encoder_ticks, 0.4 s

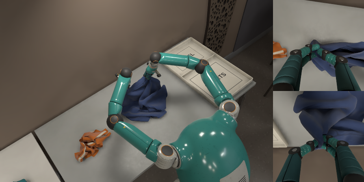R joints 121 46 -66 74 83 -94 -41, 648 -82 1001, 29 2 -96, -9 100 -1, 0, tips 0 -6 142, 12 9 145, -12 8 145. L joints 119 51 -64 76 -98 96 -33, 650 135 1001, 29 2 -96, 11 -99 1, 0, tips 0 4 142, 12 -5 144, -12 -7 144. Torso joints 381. Base. Camera -383 630 2367, 55 -32 -77, -57 -82 -7
3423,2568,1302,2888,2991,982,1582,0,0,-6,142,12,9,145,-12,8,145,3397,2629,1323,2915,928,3140,1671,0,0,4,142,12,-5,144,-12,-7,144,381,0,0,2048

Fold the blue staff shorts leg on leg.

3458,2613,1321,2967,2974,970,1633,0,0,12,132,12,-8,137,-12,-9,137,3431,2670,1342,2985,918,3152,1682,0,0,-13,132,12,9,137,-12,8,137,382,0,0,2048
